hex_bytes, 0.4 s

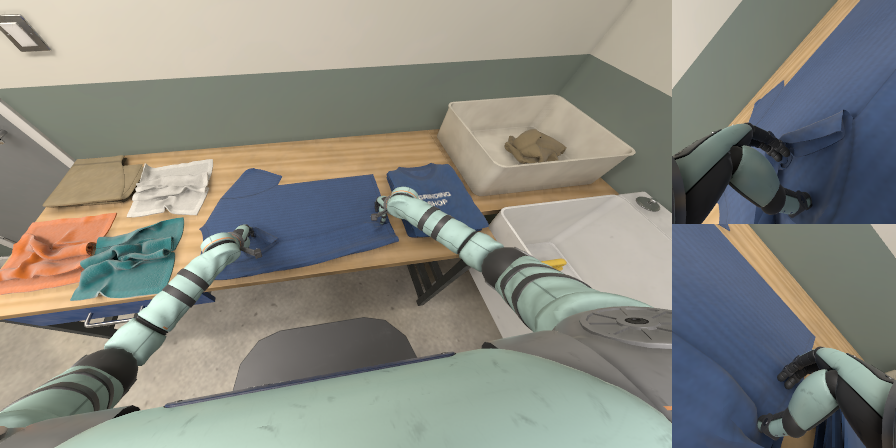R 165 669 491, 0 100 -3, -14 3 99, 45, tips 13 8 104, 18 66 106, 3 66 105. L -288 666 373, -1 99 10, 14 10 -98, 49, tips 13 -8 104, 18 -67 105, 4 -71 105. Base. Head -9 54. Camera 1484, 0 83 56, 100 0 0

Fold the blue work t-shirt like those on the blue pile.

8087D28057D87FB8014387FF7D97F48008188008008218018017CF8047D07F68003518018248018007EB8008007E37FF800800800800800
